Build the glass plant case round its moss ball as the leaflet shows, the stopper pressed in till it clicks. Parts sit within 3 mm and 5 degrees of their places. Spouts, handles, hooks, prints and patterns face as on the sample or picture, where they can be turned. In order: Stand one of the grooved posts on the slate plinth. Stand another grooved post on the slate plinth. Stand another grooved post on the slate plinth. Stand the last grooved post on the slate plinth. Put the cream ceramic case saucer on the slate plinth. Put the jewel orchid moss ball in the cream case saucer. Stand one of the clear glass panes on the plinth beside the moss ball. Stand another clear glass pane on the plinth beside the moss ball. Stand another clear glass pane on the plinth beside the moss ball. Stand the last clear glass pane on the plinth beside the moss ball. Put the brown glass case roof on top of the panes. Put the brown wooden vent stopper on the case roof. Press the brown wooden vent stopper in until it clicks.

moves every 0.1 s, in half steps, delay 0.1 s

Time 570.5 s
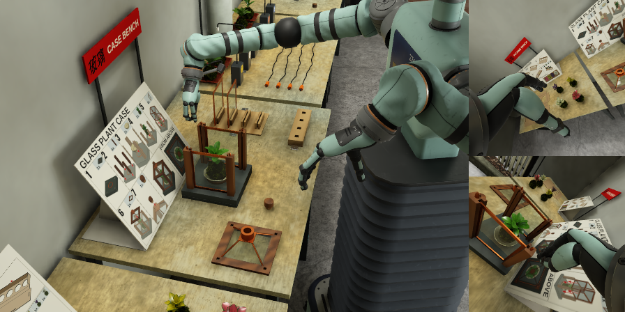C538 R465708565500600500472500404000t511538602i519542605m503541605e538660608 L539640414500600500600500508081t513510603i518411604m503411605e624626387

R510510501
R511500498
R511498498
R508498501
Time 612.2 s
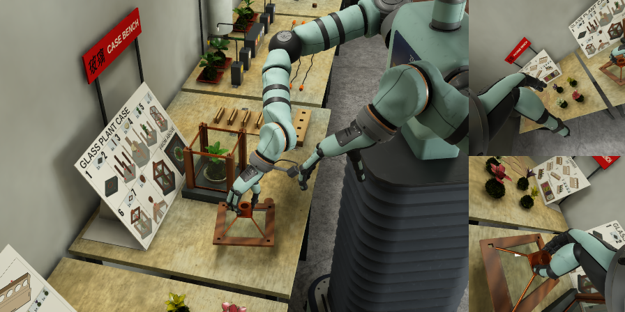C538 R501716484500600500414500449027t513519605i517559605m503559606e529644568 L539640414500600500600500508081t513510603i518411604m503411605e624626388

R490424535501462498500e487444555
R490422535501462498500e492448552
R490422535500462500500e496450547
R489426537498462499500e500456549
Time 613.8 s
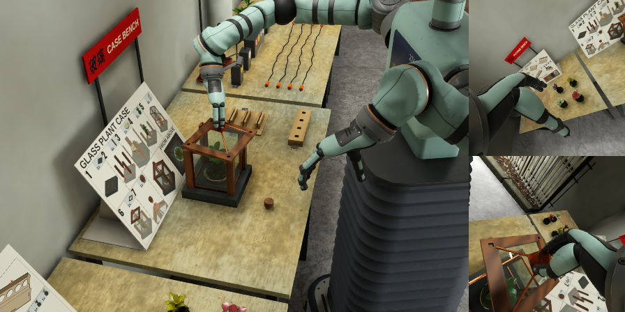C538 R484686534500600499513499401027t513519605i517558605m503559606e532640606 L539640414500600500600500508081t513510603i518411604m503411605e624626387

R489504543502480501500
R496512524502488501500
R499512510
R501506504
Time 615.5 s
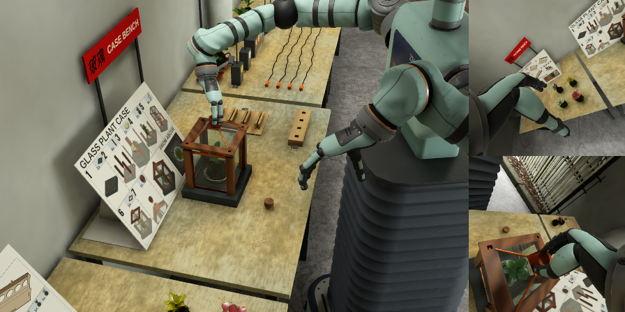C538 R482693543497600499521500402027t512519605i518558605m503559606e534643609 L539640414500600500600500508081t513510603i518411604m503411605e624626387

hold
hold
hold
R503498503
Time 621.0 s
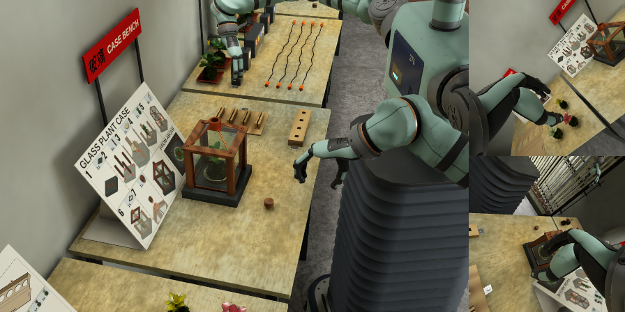C538 R496686596497600499521500402044t513511604i518567605m503567606e558635641 L535655432482598506593519468045t513490604i518433606m504432605e623643387

L491522563506534508500t500496500i500503500m500502500
L490518566506536508500t500501500i500498500
L490516566506536508500
L489514568506536506500
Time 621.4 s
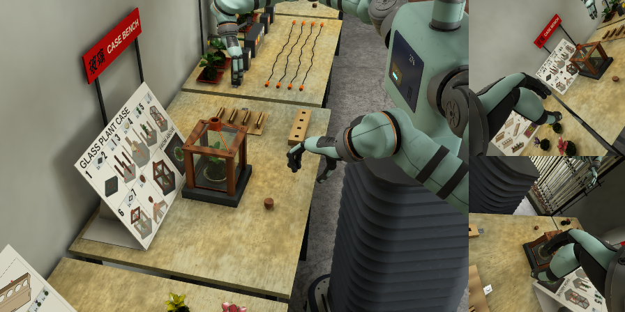C538 R496686596497600499521500402044t513511604i518567605m503567606e558635641 L533661447479597515579526445039t513486604i518435605m504435605e615648387

L489514568504536506500e439534511
L487514568505534504500e435544516
L487514569507534505500
L487512574505528504500
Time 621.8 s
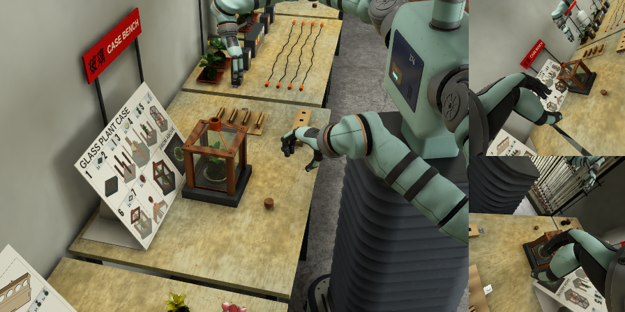C538 R496686596497600499521500402044t513511604i518567605m503567606e558635641 L530665463480595524561531427040t513487604i518434605m504435605e601656391

L486506582500520500500
L483502592497514497500e402514538
L482498600493506495500e392508549
L482498602491502495500e391500559
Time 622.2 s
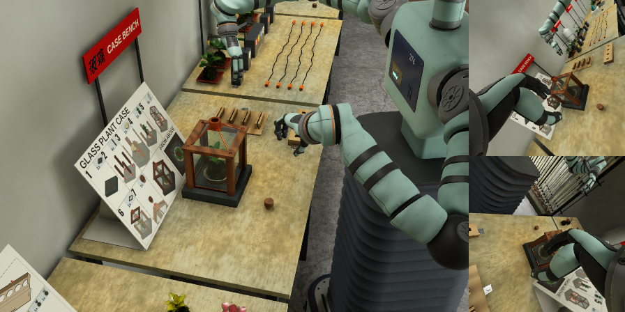C538 R496686596497600499521500402044t513511604i518567605m503567606e558635641 L526667482485595526550530419040t513487604i518434605m504435605e580660399

L482498600491500495500e396496568
L484512588491498495500
L488534570491500495500
L491558550491500495500
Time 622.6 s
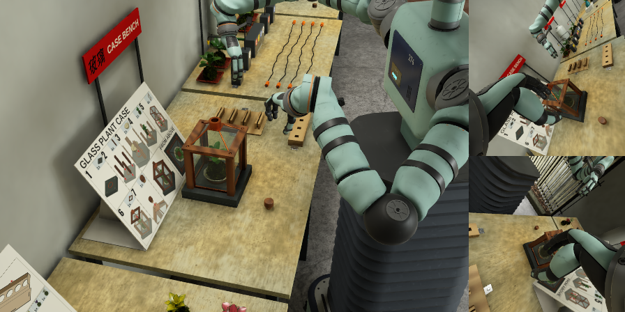C538 R496686597497600499521500402044t513511604i518567605m503567606e558635641 L522670503489598518550521416040t513487604i518434605m504435605e562660413

L494582530493498495500
L498596518493498495500
L499600515491500495500e515562529
L499600515491500495500
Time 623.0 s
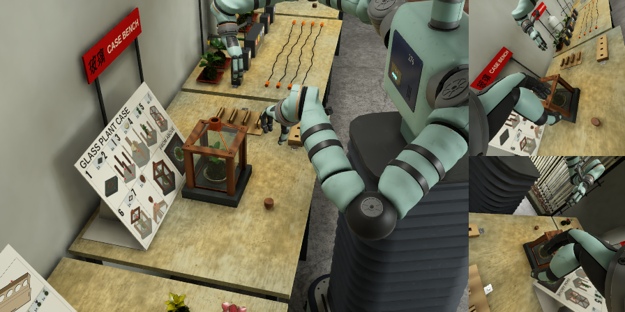C538 R496686597497600499521500402044t513511604i518567605m503567606e558635641 L521689510493599511551513415040t513487604i518434605m504435605e562671421

L499600516493500495500
L499600516493500495500
L499600516491500497500
L499596515491500497500
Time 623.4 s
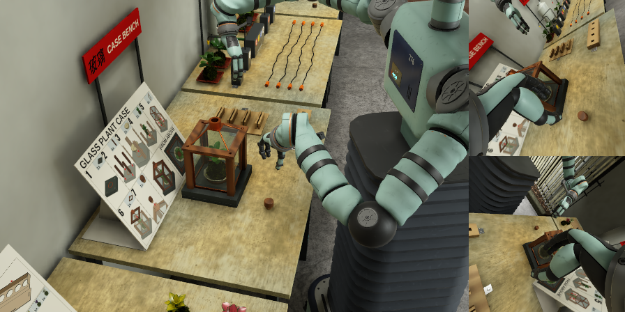C538 R496686597497600499521500402044t513511604i518567605m503567606e558635641 L520713514498600505551506414040t513487604i518434605m504435605e565682428

L498588512492500497500
L499570508496500499500
L501550503498500499500
L502532501
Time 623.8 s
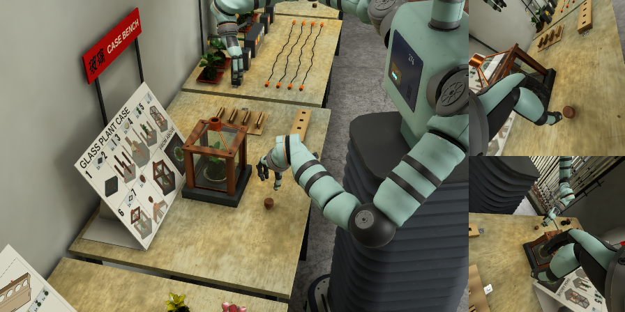C538 R496686597497600499521500402044t513511604i518567605m503567606e558635641 L519731517500600500551500414040t513487604i518434605m504435605e568688433

L503514499
L503504499
hold
hold
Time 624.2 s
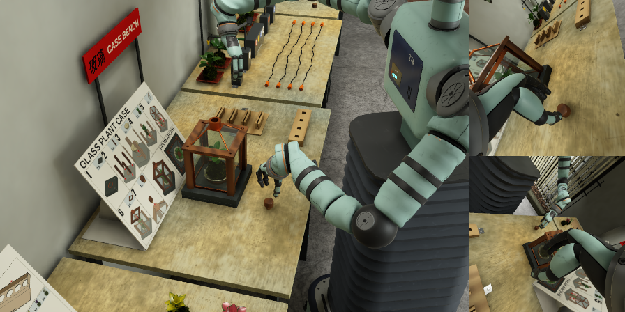C538 R496686597497600499521500402044t513511604i518567605m503567606e558635641 L520735517500600500551500414040t513487604i518434605m504435605e569689434

hold
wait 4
L503494497
hold
L503496497
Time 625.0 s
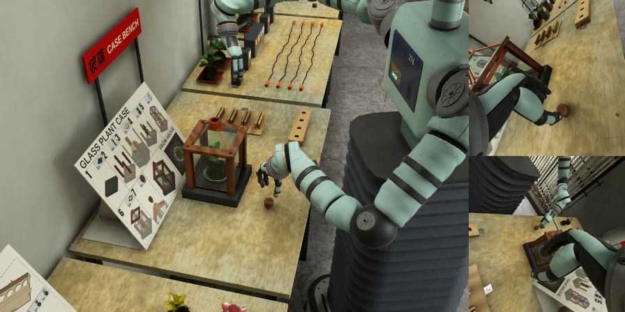C538 R496686597497600499521500402044t513511604i518567605m503567606e558635641 L520735517500600500551500414040t513487604i518434605m504435605e569689434

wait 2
L501500496
L499506496
L500518494
L500528494
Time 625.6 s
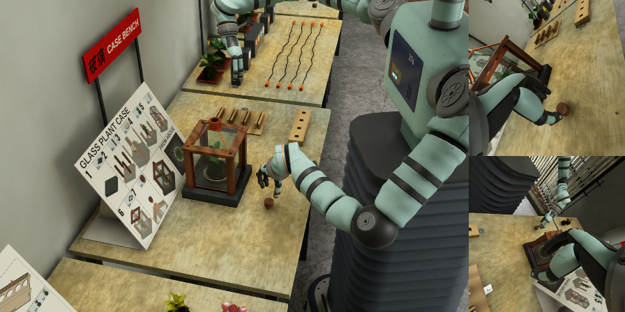C538 R496686597497600499521500402044t513511604i518567605m503567606e558635641 L519736516500600500551500414040t513487604i518434605m504435605e569689433

L499534496
L501534496
L503526499
L503516499
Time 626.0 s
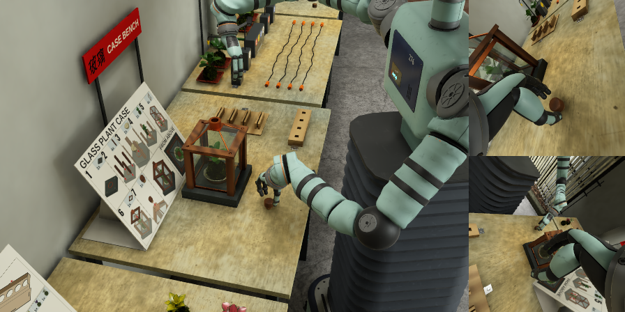C538 R496686597497600499521500402044t513511604i518567605m503567606e558635641 L519744515500600500551500414040t513487604i518434605m504435605e571692435

L503506499
L503500499
hold
Lt500497500i500503500m500503500
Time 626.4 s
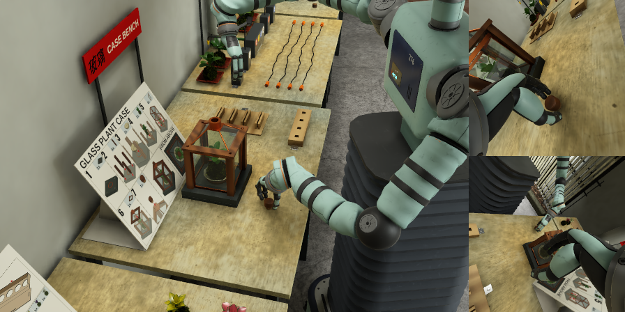C538 R496686597497600499521500402044t513511604i518567605m503567606e558635641 L519746515500600500551500414039t513487604i518435605m504435605e571692435

Lt500495500i500505500m500505500
hold
Lt500496500i500505500m500505500
Lt500497500i500505500m500505500
Lt500497500m500505500
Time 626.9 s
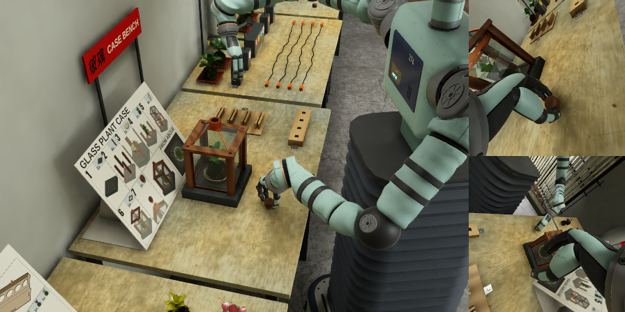C538 R496686597497600499521500402044t513511604i518567605m503567606e558635641 L519746515500600500551500414028t513482604i518441605m504442605e571692435

Lt500497500i500505500m500505500
Lt500497500i500505500m500505500
Lt500501500i500505500m500501500
Lt500496499i500502499m500501499
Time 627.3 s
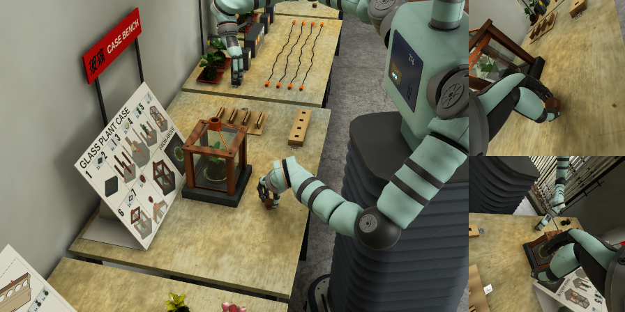C538 R496686597497600499521500402044t513511604i518567605m503567606e558635641 L519746515500600500551500414023t513481604i518445606m504446606e571692435

Lt501487497i500506498m500503498
Lt501481495i499509497m500505498
Lt501486497i499507498m500504499
Li499508498m500505499
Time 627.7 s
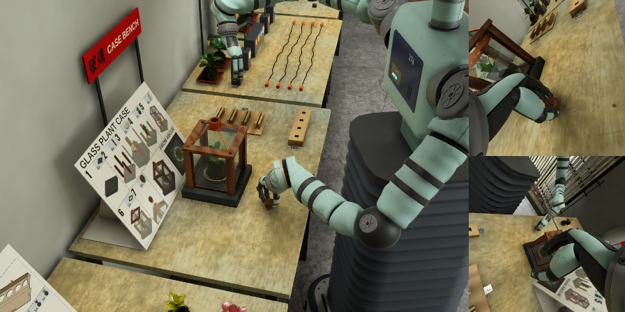C538 R496686597497600499521500402044t513511604i518567605m503567606e558635641 L519746515500600500551500414021t513479604i517445605m503446605e571692435

hold
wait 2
Lt501486497i500509497
hold
Lt501486496i500510497m501505498
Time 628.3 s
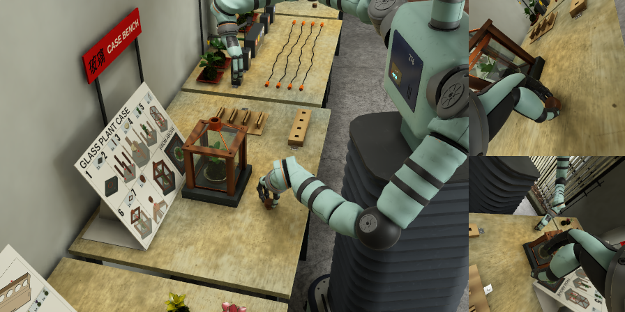C538 R496686597497600499521500402044t513511604i518567605m503567606e558635641 L519746515500600500551500414021t513479604i518445605m503446605e571692435

Lt501485496
hold
hold
L503494499
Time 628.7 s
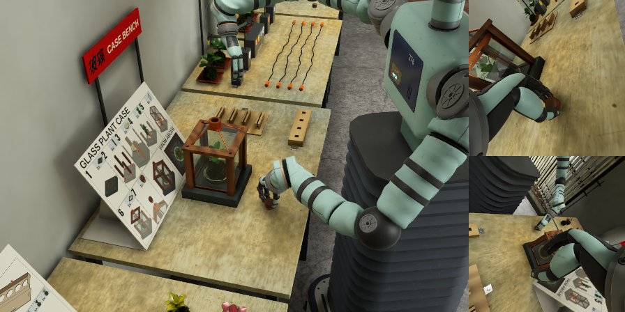C538 R496686597497600499521500402044t513511604i518567605m503567606e558635641 L519746515500600500551500414021t513479604i518445605m504446605e571692435

L503490499
L501478498t501484496i499510497m500506498
L500464500t501483495e494494498
L494444506i499511497
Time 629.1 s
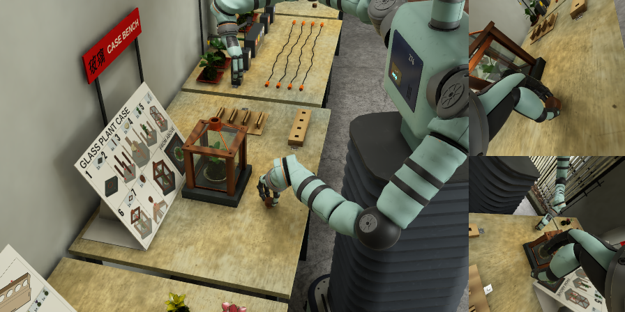C538 R496686597497600499521500402044t513511604i518567605m503567606e558635641 L519743515500600500551500414021t513479604i518445605m504446605e571691435

L488428511
L484414516
L479404518t501482494i499512496m500507497
L478402522500502500500
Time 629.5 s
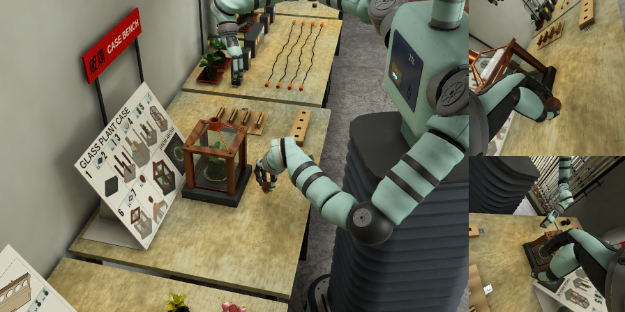C538 R496686597497600499521500402044t513511604i518567605m503567606e558635641 L516726519500600500551500414020t513478604i518445605m504446605e563684435

L478402522
L478400522t502481494
L478402520
L476406521500502500500
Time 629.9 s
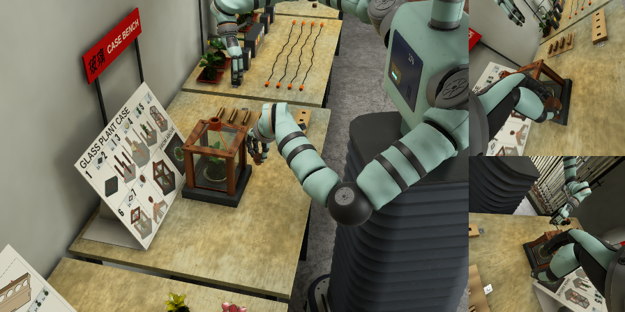C538 R496686597497600499521500402044t513511604i518567605m503567606e558635641 L510704524500600500550500413020t513478604i517445605m503446605e552672439

L468412525
L455434533
L443454542502502501500
L431466546
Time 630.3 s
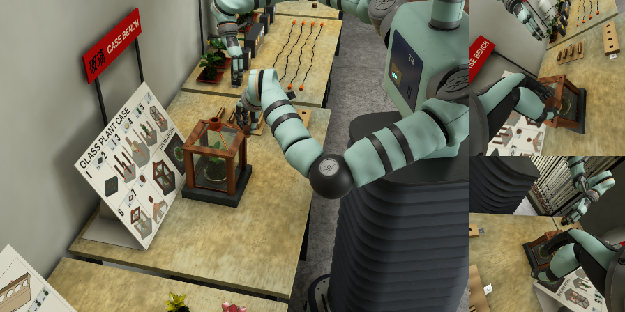C538 R496686597497600499521500402044t513511604i518567605m503567606e558635641 L501688531500600499549499413020t513478604i517445605m503446605e544660449

L427470545
L434472538
L443478529
L464492517
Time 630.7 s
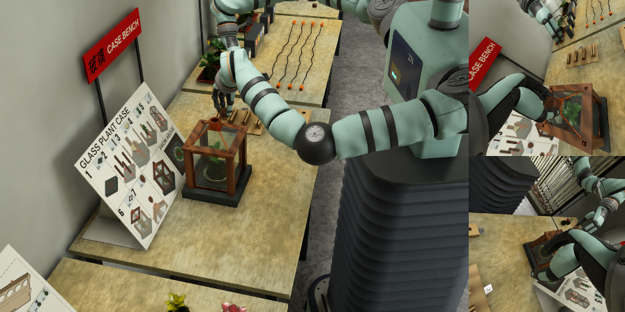C538 R496686597497600499521500402044t513511604i518567605m503567606e558635641 L486682541501600500548499412020t513478604i517445605m503446605e540652465

L483506507
L494508500
L501506496
L503502497t500481494
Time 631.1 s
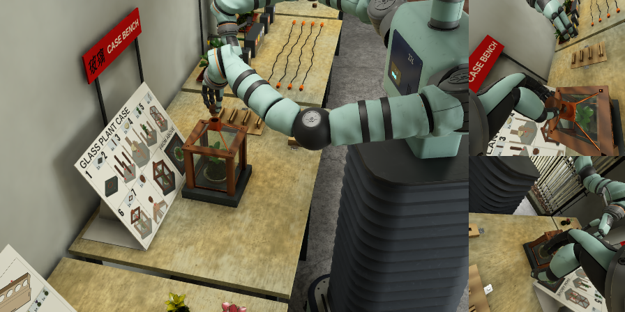C538 R496686597497600499521500402044t513511604i518567605m503567606e558635641 L481683543500600500548500412020t513478604i517445605m503446605e540652468

hold
hold
hold
hold
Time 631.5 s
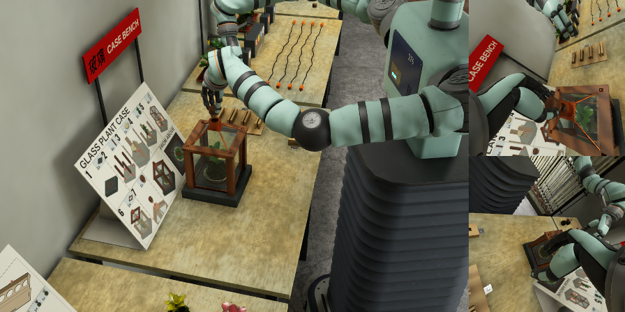C538 R496686597497600499521500402044t513511604i518567605m503567606e558635641 L481683543500600500548500413020t512478604i517445605m503446605e540652468

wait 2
L503500497
L504502499
L504506499
L505510498
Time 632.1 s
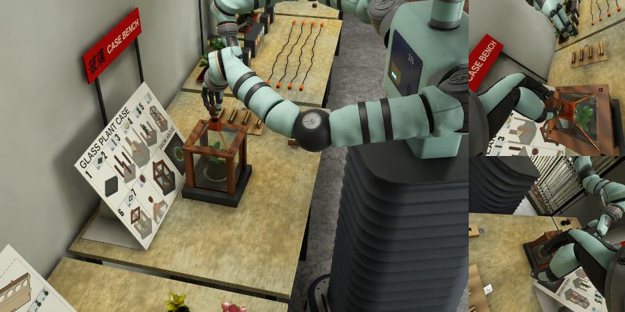C538 R496686597497600499521500402044t513511604i518567605m503567606e558635641 L482685543500600500548500413020t512478604i517445605m503446605e540652468

L505512498498500499500
L503512497
L503510499
L503506499
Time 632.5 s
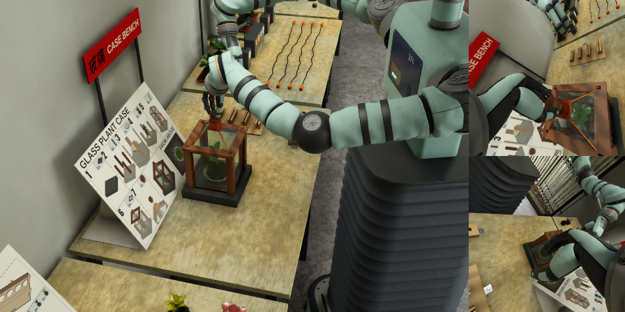C538 R496686597497600499521500402044t513511604i518567605m503567606e558635641 L482688543500600499548499413020t512478604i517445605m503446605e540654468

hold
L503498497
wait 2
L503500497
L503502497t502486496i500510497m501505498
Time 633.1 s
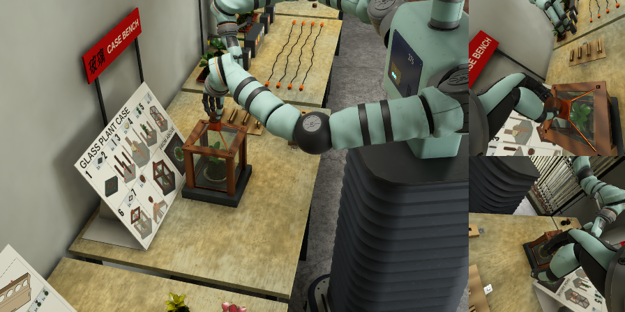C538 R496686597497600499521500402044t513511604i518567605m503567606e558635641 L482689543500600499548499413020t512478604i517445605m503446605e541654468

L503502499t500495499i500503499m500502499
Lt500501500i500499500m500499500
Lt500501500i500498500
Lt500501500i500498500m500498500
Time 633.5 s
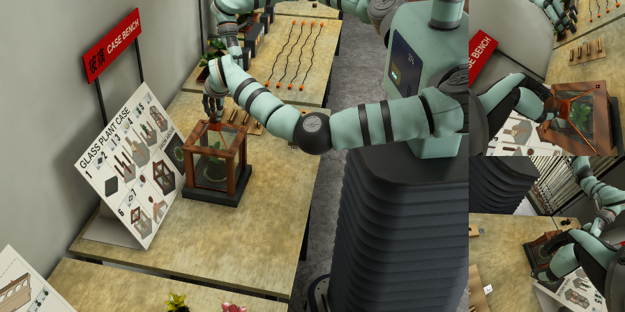C538 R496686597497600499521500402044t513511604i518567605m503567606e558635641 L482689543500600499548499413024t512481604i517444605m503445605e541655469

L503498497t500502500i500498500m500497500
Lt500504500i500495500m500494500
hold
Lt500501500
hold
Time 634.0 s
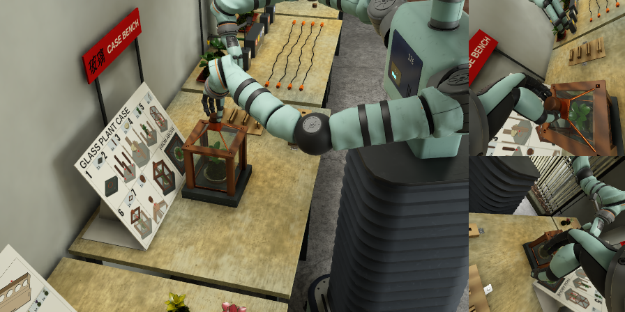C538 R496686597497600499521500402044t513511604i518567605m503567606e558635641 L482690543500600499548499413033t512484604i518439605m503439605e541655468

hold
L503484499
L503474499t500497500i500503500m500503500
L505474498502500501500t500495500i500505500m500505500
L505478498i500505500
